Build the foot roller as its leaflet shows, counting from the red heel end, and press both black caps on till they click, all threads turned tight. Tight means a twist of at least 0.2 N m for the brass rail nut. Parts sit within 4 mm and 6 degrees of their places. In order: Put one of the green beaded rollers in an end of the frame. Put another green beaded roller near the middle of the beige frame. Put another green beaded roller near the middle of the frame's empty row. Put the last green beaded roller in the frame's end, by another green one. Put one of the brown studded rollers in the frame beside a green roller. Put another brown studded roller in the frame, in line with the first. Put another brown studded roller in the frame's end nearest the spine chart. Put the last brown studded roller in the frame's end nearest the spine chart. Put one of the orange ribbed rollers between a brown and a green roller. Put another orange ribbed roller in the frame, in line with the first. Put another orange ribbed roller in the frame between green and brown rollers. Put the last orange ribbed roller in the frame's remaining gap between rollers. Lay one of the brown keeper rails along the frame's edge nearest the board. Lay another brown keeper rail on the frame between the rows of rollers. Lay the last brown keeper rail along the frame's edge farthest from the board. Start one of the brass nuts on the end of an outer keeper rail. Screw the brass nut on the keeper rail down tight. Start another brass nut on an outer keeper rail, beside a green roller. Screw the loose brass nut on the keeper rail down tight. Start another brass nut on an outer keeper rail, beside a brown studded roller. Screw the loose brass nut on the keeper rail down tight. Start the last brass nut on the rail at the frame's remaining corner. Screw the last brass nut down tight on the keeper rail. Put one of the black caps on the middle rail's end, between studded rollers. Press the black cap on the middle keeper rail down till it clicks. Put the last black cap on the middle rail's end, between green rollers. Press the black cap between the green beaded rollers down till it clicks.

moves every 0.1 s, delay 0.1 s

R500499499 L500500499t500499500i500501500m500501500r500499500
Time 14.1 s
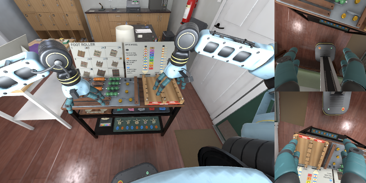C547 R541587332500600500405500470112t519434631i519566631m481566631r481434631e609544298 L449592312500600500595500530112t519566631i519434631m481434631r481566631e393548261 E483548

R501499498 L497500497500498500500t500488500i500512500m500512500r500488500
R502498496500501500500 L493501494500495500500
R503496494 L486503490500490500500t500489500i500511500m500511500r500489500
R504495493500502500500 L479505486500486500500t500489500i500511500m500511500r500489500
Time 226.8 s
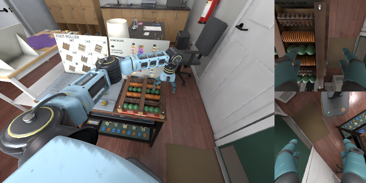C548 R603575246500600500426500567112t519434631i519566631m481566631r481434631e618549176 L546619359500600500599500483112t519566631i519436631m481436631r481564631e474565333 E533549

hold
L496496499t500488500i500512500m500512500r500487500
L491489498i500512500r500487500
L477486495500499500500t500489500i500511500m500511500r500488500
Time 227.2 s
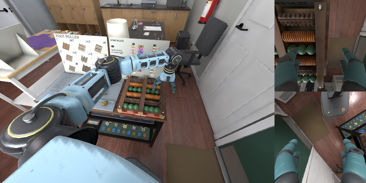C548 R603575246500600500426500567112t519434631i519566631m481566631r481434631e618549176 L546618359500600500599500483098t519557632i519443632m481443632r481557631e473565333 E533549

L459489491500498500500t500489499i500510499m500510499r500489499
L443495487t500489500i500511500m500511500r500488500
L434499485499498500500t500489500i500511500m500511500r500488500
L431500484t500488500i500512500m500512500r500488500
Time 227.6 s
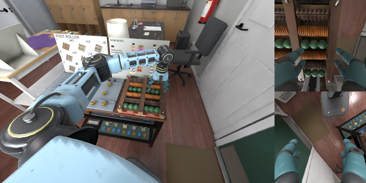C548 R603575246500600500426500567112t519434631i519566631m481566631r481434631e618549176 L530615356501600501599499485073t519544631i519454631m481455631r481544631e455565335 E533549

L430500484499498501500t500488500i500511500m500512500r500488500
L431500484499498501500t500488500i500511500m500512500r500488500
L431500483499498501500t500490500i500512500m500512500r500489500
L430500483t500495500i500510500m500505500r500495500
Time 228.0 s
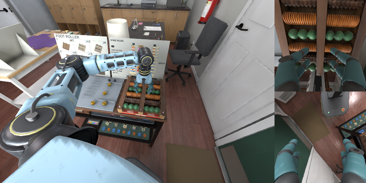C548 R603575246500600500426500567112t519434631i519566631m481566631r481434631e618549176 L507615350501600501599499487046t519530631i519467631m481468631r481531631e432564331 E533549

L430499483499498501500t500496500i500505500m500505500r500495500
L431500483t500497499i500503499m500504499r500496499
L431500483498498501500t500491498i500511497m500513497r500488497
L431500483498498501500t500499500i500502500m500502500r500499500
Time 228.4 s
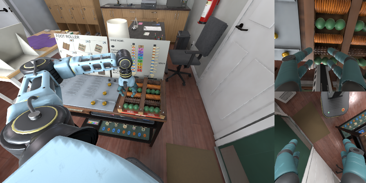C548 R603575246500600500426500567112t519434631i519566631m481566631r481434631e619549176 L484615345501600501599499489033t519524630i519475631m481475631r481524630e411560319 E533549

L431499484499498501500t500502501
L432502484499498501500t500504501i500496501
L434506484499498501500e465480442
L443515485499498501500e474485449
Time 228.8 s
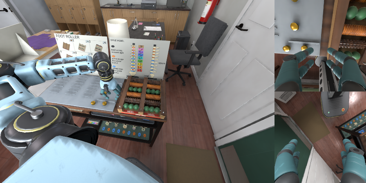C548 R603575246500600500426500567112t519434631i519566631m481566631r481434631e619549177 L459617340501600500600499492035t519526631i519474631m481475631r481525631e396553300 E533549

L457525489
L473529493
L486524496
L494516498
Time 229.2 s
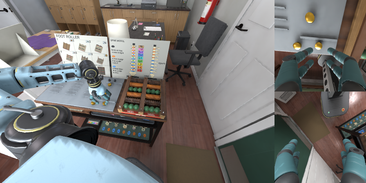C548 R603575246500600500426500567112t519434631i519566631m481566631r481434631e619549177 L450625337500600500600500493036t519526631i519474631m481474631r481526631e393550291 E533549

hold
L500503499
L500501499
hold
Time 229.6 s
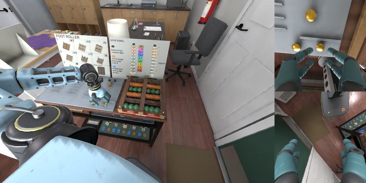C548 R603575246500600500426500567112t519434631i519566631m481566631r481434631e619549177 L450627337500600500600500493036t519526631i519474631m481474631r481526631e393550291 E533549

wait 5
L500499499
hold
hold
L500509497
L500518496
L500521496
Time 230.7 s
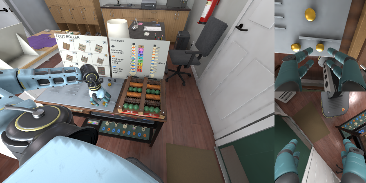C548 R603575246500600500426500567112t519434631i519566631m481566631r481434631e619549177 L450631337500600500600500493036t519526631i519474631m481474631r481526631e393550292 E533549

L500517497
L500511498
L500506499
hold
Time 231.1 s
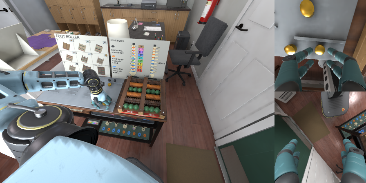C548 R603575246500600500426500567112t519434631i519566631m481566631r481434631e619549177 L450634336500600500600500493036t519526631i519474631m481474631r481526631e394551294 E533549

hold
hold
Lt500494500i500506500m500506500r500494500
Lt500498500i500502500m500502500r500498500
Lt500495499i500507498m500508498r500493498
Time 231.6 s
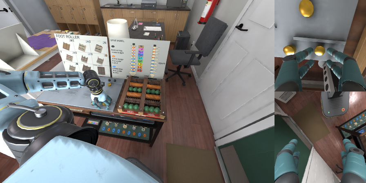C548 R603575246500600500426500567112t519434631i519566631m481566631r481434631e619549177 L450635336500600500600500493029t519523631i519477631m481477631r481523631e394551294 E533549

Lt500495500i500505500m500505500r500495500
hold
Lt500501501i500498501m500503501r500497501
Lt500502500m500504500r500496500
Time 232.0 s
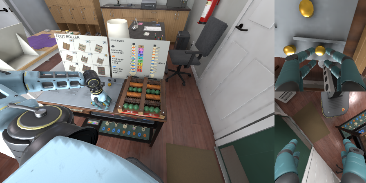C548 R603575246500600500426500567112t519434631i519566631m481566631r481434631e619549177 L450635336500600500600500493025t519520632i519479631m481482631r481518631e394551294 E533549

Lt500496499i500505499m500504499r500497499
Lt500491497i500511497m500508497r500492497
Lt500489496i500515495m500511495r500489495
L500497499t500491497i500514495r500491496
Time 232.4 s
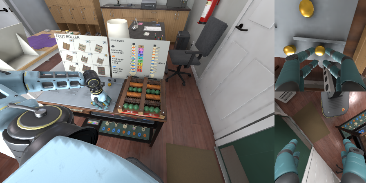C548 R603575246500600500426500567112t519434631i519566631m481566631r481434631e619549177 L450635336500600500600500493021t519518630i519480631m481490629r481511629e394551294 E533549

L500487499i500515495r500494498
L501474499
L507458501t500492498m500502500r500498500
L516449504500497500500
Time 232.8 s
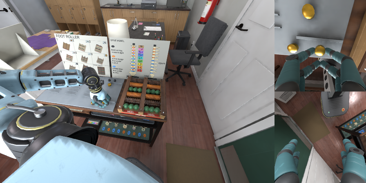C548 R603575246500600500426500567112t519434631i519566631m481566631r481434631e619549177 L452625337500600500600500493020t519518631i519481631m481493627r481507627e393550292 E533549

L527456509500486500500
L536470512500474500500
L548484514500465500500
L557493515500461500500
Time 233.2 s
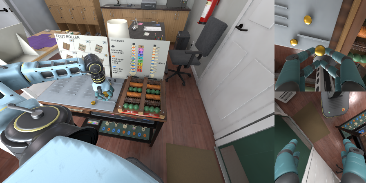C548 R603575246500600500426500567112t519434631i519566631m481566631r481434631e619549177 L464615341500600500597500523020t519518631i519481631m481493628r481507628e397553301 E533549

L561497512500461500500
L561499507500461500500
L558499501501461499500e541514541
L555499497501461499500
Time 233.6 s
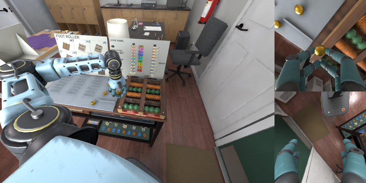C548 R603575246500600500426500567112t519434631i519566631m481566631r481434631e619549176 L485615343500600500577500563020t519518631i519481631m481493628r481507628e410560318 E533549

L554499494501460500500
L555499491501460500500
L555499490501460500500
L553499489501460499500
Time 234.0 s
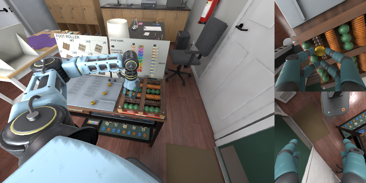C548 R603575246500600500426500567112t519434631i519566631m481566631r481434631e619549176 L501615342499600500546500589020t519518631i519481631m481493628r481507628e426563328 E533549

L550500487501460499500
L548500486501460499500
L550500483501461499500
L554499480500461499500
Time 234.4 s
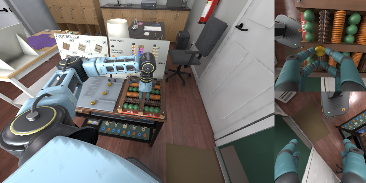C548 R603575246500600500426500567112t519434631i519566631m481566631r481434631e619549176 L518615337500600500501500600020t519518631i519481631m481493628r481507628e442566334 E533549

L558499476500461499500
L559500473500462499500
L553500473501465500500
L544500475501470500500e547501495
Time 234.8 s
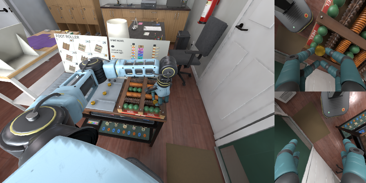C548 R603575246500600500426500567112t519434631i519566631m481566631r481434631e618549176 L537615329499600500458500591020t519518631i519481631m481493628r481507628e462568335 E533549

L531499481501478499500e533500495
L519499487500485499500e521500496
L509499493500491499500e510499498
L504500497
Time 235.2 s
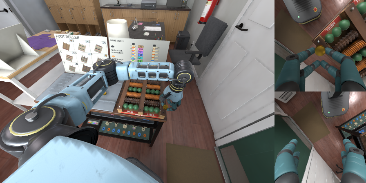C548 R603576246500600500426500567112t519434631i519566631m481566631r481434631e618549176 L546615324499600500439499579020t519518631i519481631m481493628r481507628e471568333 E533549

hold
L500499499500500499500
L499499499
hold
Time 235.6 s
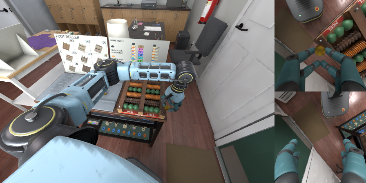C548 R603576246500600500426500567112t519434631i519566631m481566631r481434631e618549176 L547615324500600500438500579020t519518631i519481631m481493628r481507628e471568333 E533549

hold
hold
hold
L498500500
hold
hold
L498499500
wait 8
L495505497
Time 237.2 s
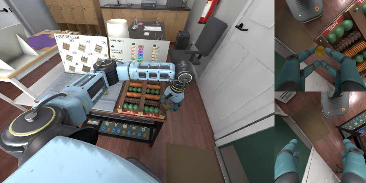C548 R603576246500600500426500567112t519434631i519566631m481566631r481434631e618549176 L547615324500600500438500579020t519518631i519481631m481493628r481507628e471568333 E533549

L491510495
L489512494
L490510495
L494507496
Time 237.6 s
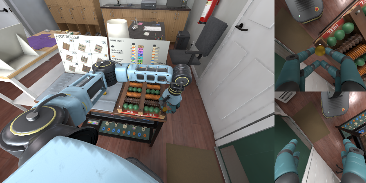C548 R603576246500600500426500567112t519434631i519566631m481566631r481434631e618549176 L544619322500600500438500579020t519518631i519481631m481493628r481507628e469570334 E533549

L497506498
L499506499
L499506500
L499507499
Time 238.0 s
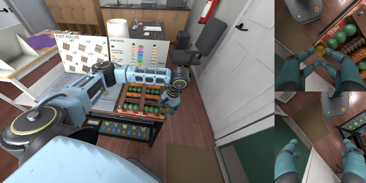C548 R603576246500600500426500567112t519434631i519566631m481566631r481434631e618549176 L544621322500600500438500579020t519518631i519481631m481493628r481507628e468571333 E533549

L498507499
L498505499
L499503500
hold
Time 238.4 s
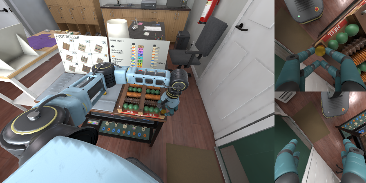C548 R603576246500600500426500567112t519434631i519566631m481566631r481434631e618549177 L544623322500600500438500579020t519518631i519482631m481493628r481507628e468572333 E533549

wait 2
Lt500490497i500515495m500504498r500496498
L499501499500502500500t500489496i500516494m500505497r500495497
L500501498500513500500m500506497
L501501496500526500500
L502501493500544500500t500488496i500518493m500506497r500494497
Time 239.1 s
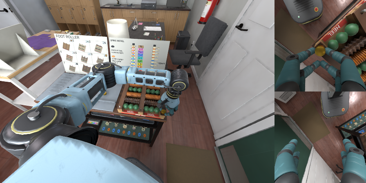C548 R603576246500600500426500567112t519434631i519566631m481566631r481434631e618549176 L544623322499600500445500583019t519517631i519482631m481494627r481507627e469571333 E533549

L501500490500558499500t500487496i500519493m500507497r500493497
L500500488500566499500t500487495i500520492m500508496r500492496
L498501487500570500500
L495501488500571500500i500519493m500507497r500493497
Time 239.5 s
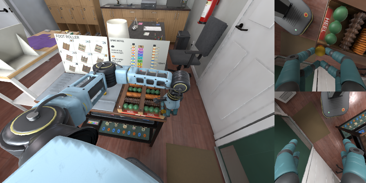C548 R603576246500600500426500567112t519434631i519566631m481566631r481434631e618549176 L544623318500600501517499598019t519517631i519482630m481494627r481506627e469570333 E533549

L493501488500571500500
L491500490499571500500
L489500492499571500500
L488501494499571500500
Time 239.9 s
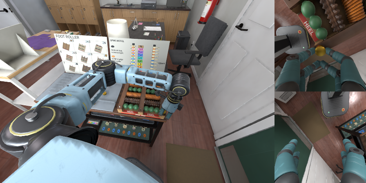C548 R603576246500600500426500567112t519434631i519566631m481566631r481434631e618549176 L542623315500600500585500553019t519518631i519482630m481494627r481506627e468568334 E533549

L487501496499571500500
L486501498500571500500
L486501501500570500500
L487500503499570500500
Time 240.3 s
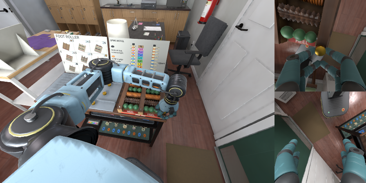C548 R603576246500600500426500567112t519434631i519566631m481566631r481434631e618549176 L538623314501600500596500474019t519518631i519482631m481494627r481506627e464567335 E533549

L488501506499571500500
L489501508499571500500
L491501509500571500500
L493501510500571500500
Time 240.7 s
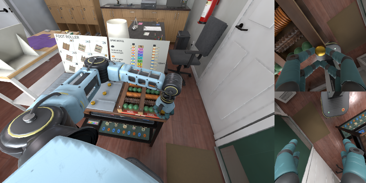C548 R603576246500600500426500567112t519434631i519566631m481566631r481434631e618549176 L536623316501600500555499416019t519518630i519482631m481494627r481506627e461565335 E533549

L496500511500571501500e498493501
L498500512500571501500e499493501
L501501511500571501500e501493501
L503501510499571500500
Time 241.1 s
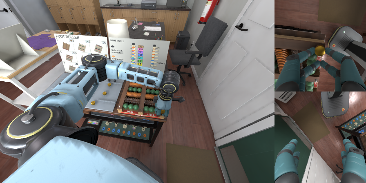C548 R603576246500600500426500567112t519434631i519566631m481566631r481434631e618549176 L535623321500600500465500406019t519517630i519482631m481494627r481506627e460563336 E533549

L505501509499569500500
L505501507500559500500
L505501505500547500500
L503501503500531500500
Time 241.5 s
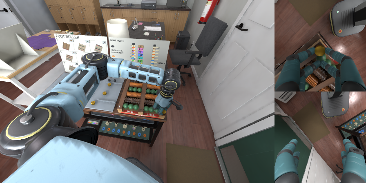C548 R603575246500600500426500567112t519434631i519566631m481566631r481434631e618549177 L537623323500600500415500447019t519517630i519482631m481494627r481506627e462562336 E533549

L501500501500518500500
hold
hold
hold
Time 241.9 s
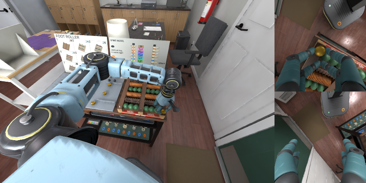C548 R603575246500600500426500567112t519434631i519566631m481566631r481434631e618549177 L538623323500600500406500466019t519517630i519482631m481494627r481506627e463562336 E533549

hold
L498501500t500494498i500510496m500504498r500496498
Lt501500500i500501500m500499500r500499500
Lt500502500i500498500m500498500r500502500
Lt500504500i500496500m500496500r500504500
L499500500t499507500i500494500m500489502r500511502
L499499500500498500500i500494500m500487503r500513503
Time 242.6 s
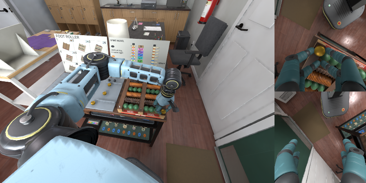C548 R603575246500600500426500567112t519434631i519566631m481566631r481434631e618549176 L538623323500600500406500466028t519521630i519477631m481490628r481511628e463562336 E533549

L497499499500487500500t500503501i500498500m500488503r500512503
L495499497500473500500m500492502r500508502
L493499495501455500500m500495501r500505501
L492499493501441500500i500501500
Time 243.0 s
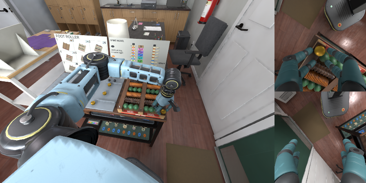C548 R603575246500600500426500567112t519434631i519566631m481566631r481434631e618549176 L537623323500600499414499449034t519525631i519474631m481478631r481522630e462562336 E533549

L492499491500432500500m500498500
L494500489500428500500r500502500
L496500488500427500500
L498499488500427500500e501501500
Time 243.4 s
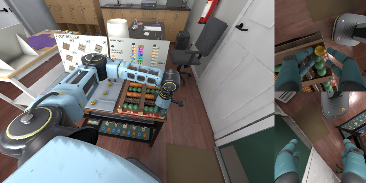C548 R603575246500600500426500567112t519434631i519566631m481566631r481434631e618549176 L535623320500600500475500403033t519524631i519475631m481476631r481524631e460564336 E533549

L501499488500427500500
L503499489500427500500
L505499490500427500500
L507499491500427500500
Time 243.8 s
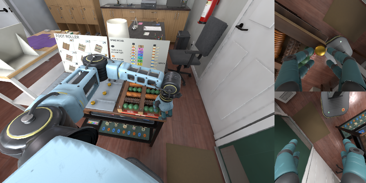C548 R603575246500600500426500567112t519434631i519566631m481566631r481434631e618549177 L536623316500600499557499418033t519524631i519475631m481476631r481525631e462564335 E533549

L509500493501426500500
L510500496501426500500
L511500498501427500500
L510499500500427500500
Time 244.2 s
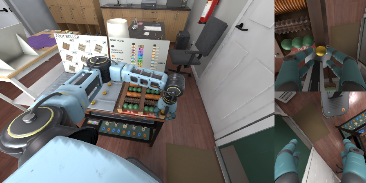C548 R603575246500600500426500567112t519434631i519566631m481566631r481434631e618549177 L539623314500600500599500489033t519524631i519475631m481476631r481525631e466566335 E533549

L510499503500427499500
L509499505500427499500
L507499507501427500500
L506499509501427500500
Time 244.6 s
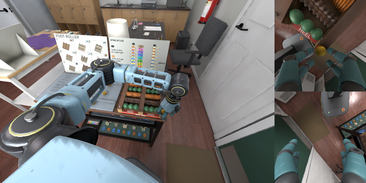C548 R603575246500600500426500567112t519434631i519566631m481566631r481434631e618549177 L543623316500600500566500576033t519524631i519475631m481476631r481525631e469569334 E533549

L503499511500426500500
L501500511500426500500
L499499511500427500500
L496499510501429500500e497502500
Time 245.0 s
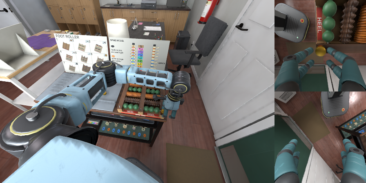C548 R603575246500600500426500567112t519434631i519566631m481566631r481434631e618549177 L544622319500600500496500600033t519524631i519475631m481476631r481525631e469571333 E533549

L495499509501439500500
L495499506501452500500
L496500504500468500500
L497500502500481500500
